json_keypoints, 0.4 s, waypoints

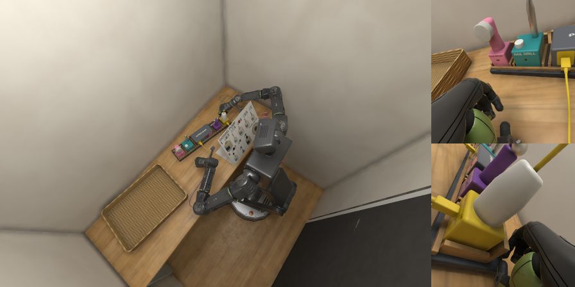R 553 -302 25, 24 11 -97, 60 77 23, 0, tips 17 37 107, 19 57 108, 7 43 75, -10 40 66, -21 39 59. L 433 168 64, 11 -21 -97, -92 -39 -2, 9, tips 17 -30 106, 18 -64 108, 6 -44 75, -10 -40 66, -21 -39 59. Base. Camera -37 512 1449, 30 -34 -89, -83 -55 -7
{"right": {"points": [524.6, -315.3, 140.8, 547.1, -309.8, 22.7, 559.1, -294.4, 27.3], "thumb": [17.2, 37.4, 106.6], "index": [18.7, 56.7, 107.7], "middle": [6.6, 43.2, 74.6], "ring": [-9.5, 39.9, 66.4], "little": [-21.4, 39.1, 59.4]}, "left": {"points": [419.3, 192.8, 180.2, 419.2, 161.9, 63.3, 446.1, 173.1, 63.9], "thumb": [17.5, -29.8, 106.2], "index": [17.6, -64.2, 107.7], "middle": [6.1, -43.6, 74.5], "ring": [-9.9, -39.9, 66.1], "little": [-21.1, -39.2, 59.5]}, "base": [0.0, 0.0, 0.000]}

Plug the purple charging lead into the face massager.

{"right": {"points": [517.7, -341.9, 141.0, 540.8, -338.3, 22.9, 553.7, -323.8, 27.5], "thumb": [17.1, 37.3, 106.6], "index": [18.6, 56.8, 107.8], "middle": [6.6, 43.2, 74.7], "ring": [-9.5, 39.9, 66.5], "little": [-21.4, 39.2, 59.2]}, "left": {"points": [419.5, 192.5, 180.2, 419.2, 161.5, 63.3, 446.5, 172.9, 64.0], "thumb": [17.4, -29.7, 106.2], "index": [17.3, -63.8, 107.2], "middle": [6.1, -42.9, 73.7], "ring": [-10.0, -39.8, 66.1], "little": [-21.2, -39.3, 59.0]}, "base": [-13.6, -8.0, 0.064]}
